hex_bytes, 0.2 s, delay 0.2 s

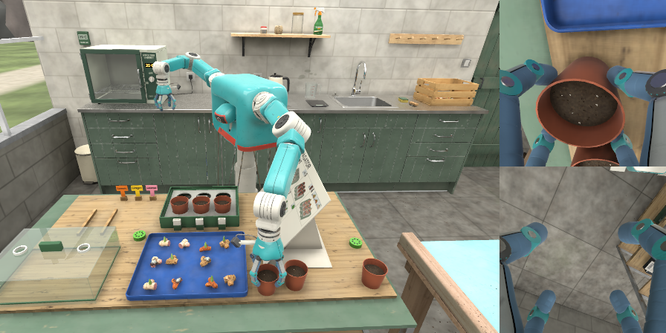R -478 446 1650, 0 100 1, -23 0 -97, 80, tips 0 -46 123, 46 0 123, 0 47 123, -47 0 123. L 60 631 586, 1 99 -14, -69 11 72, 59, tips 0 36 123, 37 0 123, 0 -37 123, -36 0 123. Base. Camera 692, 1 45 90, 100 -2 0

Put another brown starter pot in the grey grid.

8008008008008008005E88008008008008008008008008008008008007DFA2369D7FF8177E2A64800800800800800800800800800800800800800800800
